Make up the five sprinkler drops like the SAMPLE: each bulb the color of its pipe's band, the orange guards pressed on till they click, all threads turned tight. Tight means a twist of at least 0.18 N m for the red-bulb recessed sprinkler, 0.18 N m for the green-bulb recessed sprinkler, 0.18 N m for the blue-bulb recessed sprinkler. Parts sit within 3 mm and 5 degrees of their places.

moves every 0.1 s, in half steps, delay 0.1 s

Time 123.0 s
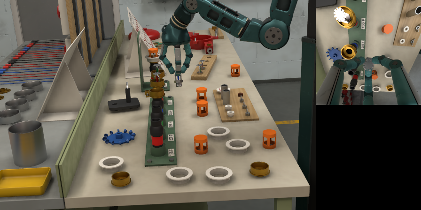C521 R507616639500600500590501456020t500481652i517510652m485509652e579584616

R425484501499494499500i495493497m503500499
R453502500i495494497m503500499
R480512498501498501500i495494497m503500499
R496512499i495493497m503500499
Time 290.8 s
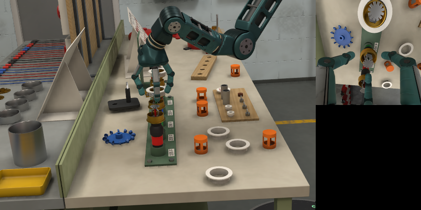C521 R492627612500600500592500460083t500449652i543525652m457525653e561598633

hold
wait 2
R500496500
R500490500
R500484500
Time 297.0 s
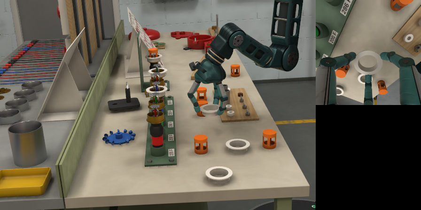C521 R534641621499600500600501501068t500457652i536521652m463521652e598616652

R445440556502536500500
R447450556502536500500
R447454556502538500500
R447458556502538500500
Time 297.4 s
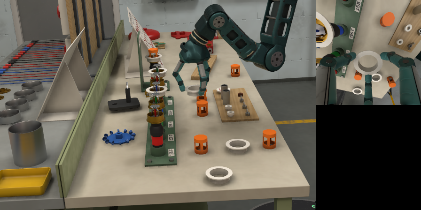C521 R524630631500600499597500478068t500457652i536521652m463521652e588614649

R447460556502536500500
R447464556502536500500
R448468554500536500500
R448472554500536500500
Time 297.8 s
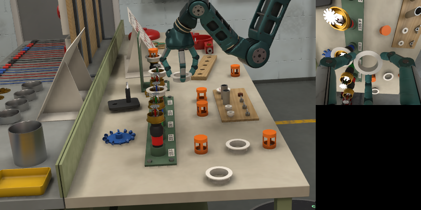C521 R512621644500600500586500449068t500457652i536521652m463521652e571608649

R447476556502536500500
R447480556502536500500
R448484554500536502500
R452490550500534502500
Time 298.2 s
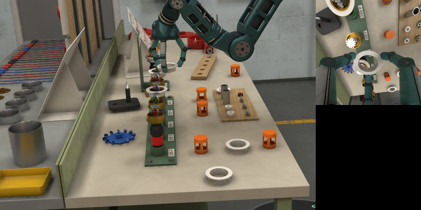C521 R501616656501600500569499428068t500457652i536521652m463521652e560601652

R458500544502530500500
R471506531502522500500
R483510517500512502500
R494510508
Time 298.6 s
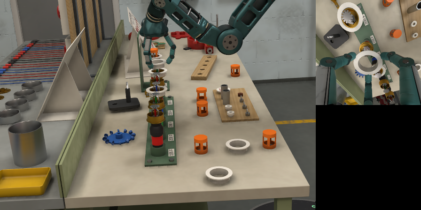C521 R493616664501600500554500416068t500457652i536521652m463521652e555598654

R500508502
R500504500502500500500
hold
hold
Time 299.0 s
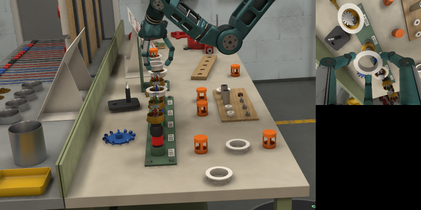C521 R492618665500600500553500415068t500457652i536521652m463521652e555598654

Ri494495499m506496499
Ri494495499m506496499
Ri494495499m506496499
Ri494495499m506496499
Ri494495499m506496499
R502502500i494495499m506496499
R504518504i494495499m506496499
R508534506i494495499m506496499
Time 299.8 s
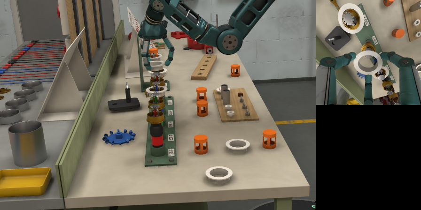C521 R492618665500600500553500415068t500457652i536521652m463521652e555598654

R508546506i494495499m506496499
R504546506i494495499m506496499
R502538502i494495499m506496499
R500526500i494495499m506496499
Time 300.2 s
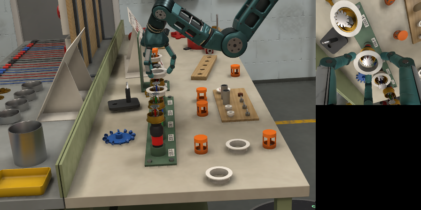C521 R493627666500600500553500415068t500457652i536521653m463521652e560602655

R500518500i494495499m506496499
R500516500i494495499m506496499
R500516500i494495499m506496499
R500514500i494495499m506496499
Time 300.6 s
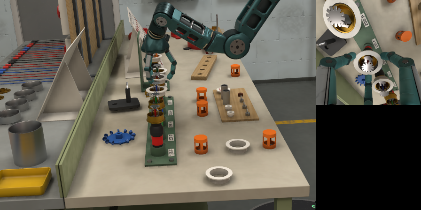C521 R493631666500600500553500416068t500457652i536521653m463521652e562603655

R500510500i494495499m506496499
Ri494495498m506496499
Ri494494498m506496499
Ri494495499m506496499
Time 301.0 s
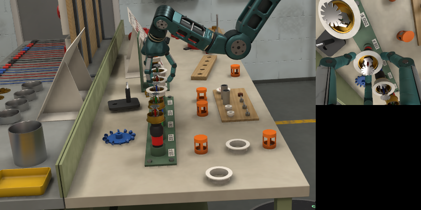C521 R493633666500600500553500415071t500455652i537522652m462522652e562604656

Rt500504499i496496499m504497499
Rt500501500i499499500m501499500
Rt500499500i501500500m499500500
Rt500499500m499501500
Rt500498500i502501500m498501500
Rt500498500i502501500m498501500
Rt500495500i505503500m496503500
Rt500496500
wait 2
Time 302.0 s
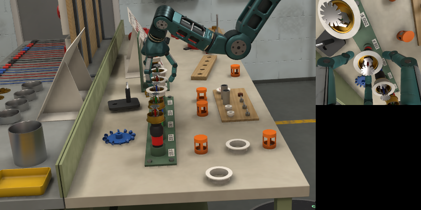C521 R493633666500600500553500415080t500451652i542524652m458524652e563604656

R500496500
R500484500
R500470500
R500458500
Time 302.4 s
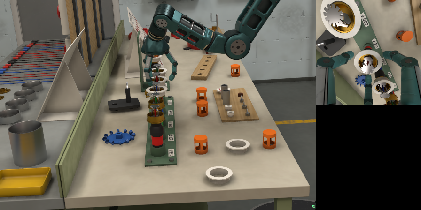C521 R493630666500600501553500415081t500451652i542524652m458524652e561603655

R502450500
R508446506500492500500
R517450515500484500500
R531464525500474500500
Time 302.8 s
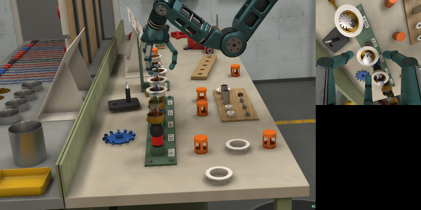C521 R495620668499600501558501419081t500451652i542524652m458524652e559601656

R544484536500466498500
R562504549500466498500
R571520557498472500500
R577534562498488500500
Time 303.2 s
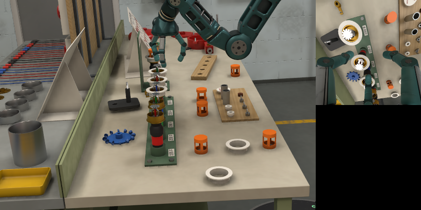C521 R507619677500600500575500434081t500451652i542524652m458524652e568607662

R577544562500508500500
R566544551500524500500
R552538540500534498500
R541532532500538498500
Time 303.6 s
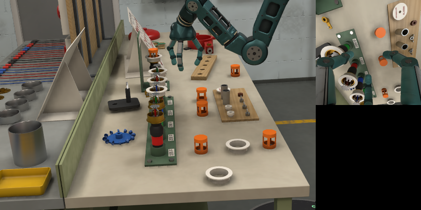C521 R521628688499600499566500425081t500451652i542524652m458524652e582613665

R533530528502540498500
R527528523502540500500
R525526521500540500500
R523524519500540500500
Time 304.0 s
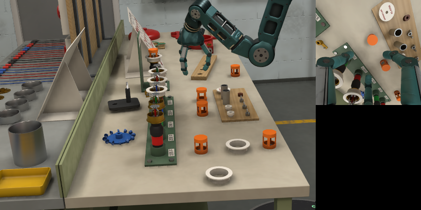C521 R527633693499600500544500410081t500451652i542524652m458524652e587614664

R521522517500538498500
R519522515500538498500
R517524513502540500500
R517526513502540500500
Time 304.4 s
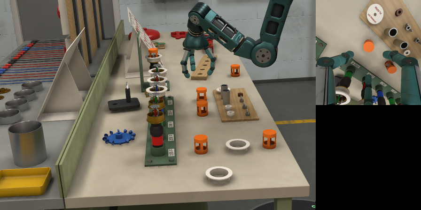C521 R531638696500600500517500401081t500451652i542524652m458524652e589615664

R515526513500536500500
R514526511500530500500
R510524506500522498500
R504516502500512498500
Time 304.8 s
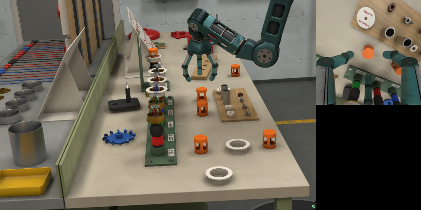C521 R535644699500600500490500400081t500451652i542524652m458524652e590615664

R500510502500504500500
R500504500
hold
hold
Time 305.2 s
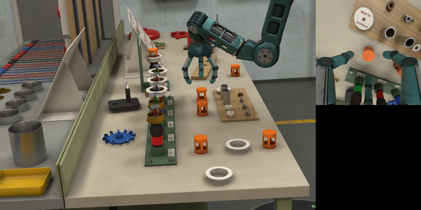C521 R535646699500600500488500401081t500451652i542524652m458524652e591615664

hold
hold
R502522502t500506500i495497500m505497500
R502542502t500511500i490494500m510494500
R502550500t500512500i490494500m510494500
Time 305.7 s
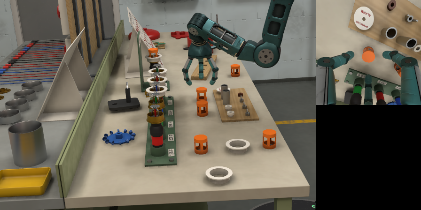C521 R535650699500600500489500401072t500456653i539522653m462522653e592615664

R500544500t500511500i490494500m510494500
R500528500t500503499i496498499m504498499
Rt500502500i499499500m501499500
Rt500501500i499499500m501499500
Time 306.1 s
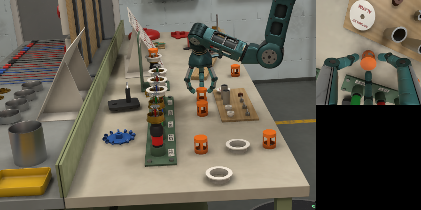C521 R535656699500600500489500401054t500464652i531518652m469518652e594616663

Rt500505499i494497499m506497499
Rt500502500i498499500m502499500
Rt500504499i496497499m504497499
Rt500500501i500500501m500500501
Rt500503501i497498501m503498501
Rt500503501i497498501m503498501
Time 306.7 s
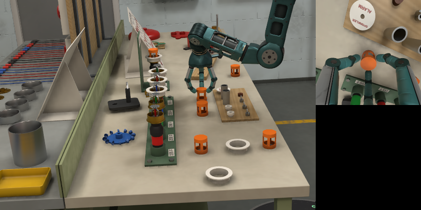C521 R535656699500600500489500401046t500468652i527516652m473515652e594616663

Rt500505500i496498500m504498500
Rt500506500i495497500m505497500
Rt500505500i495497500m505497500
Rt500507497i490494496m510494496
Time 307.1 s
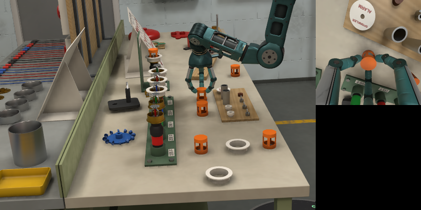C521 R535656699500600500489500401038t500473653i524514653m476514653e594616663

Rt500518492i477487487m523487487
Rt500527485i466480476m534481476
Rt500528485i466480476m534481476
R500498500m532481478
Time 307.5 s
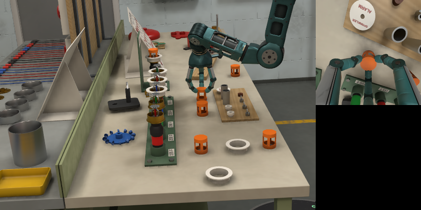C521 R535656699500600500489500401034t500475652i522513652m479512652e594616663

R500494500
R500488500
R498482498
R488470489500492500500
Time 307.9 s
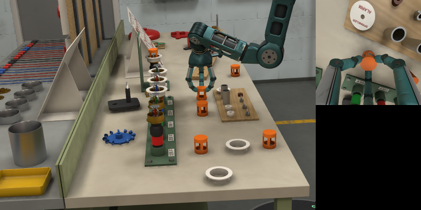C521 R535654699500600500489500401033t500475652i522513652m479512652e594616663

R473458481500480500500
R461444470500470500500
R454434462500466500500
R450430460500464500500
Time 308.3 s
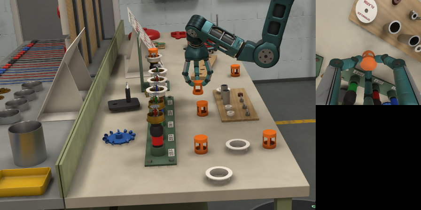C521 R529644694500600500504500400033t500475652i522513652m479512652e587614663

R448432460498462498500
R448432460498462500500
R448432460500464500500
R450434462500464500500
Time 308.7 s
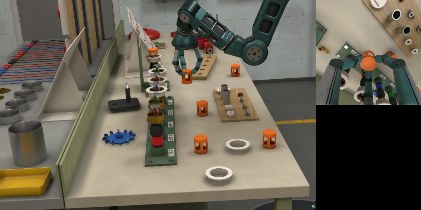C521 R518630686500600500531500405033t500475652i522513652m479512652e575610662

R450438462498462500500
R450440460498462500500
R448442460500462500500
R450448460500464500500
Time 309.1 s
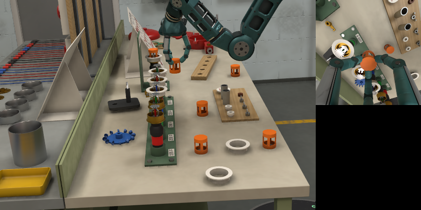C521 R507617677501600500556500417033t500475652i522513652m479512652e563604660

R450456460500464502500
R450468462498464502500
R454484464498466500500
R469502477500478500500
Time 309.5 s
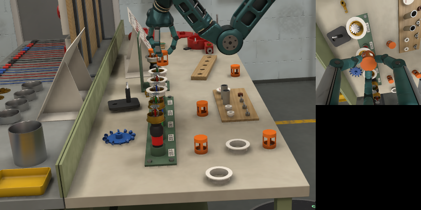C521 R496608669500600500576500435033t500475652i522513652m479512652e554598658

R485514487500488502500
R496516496
R500512500
hold
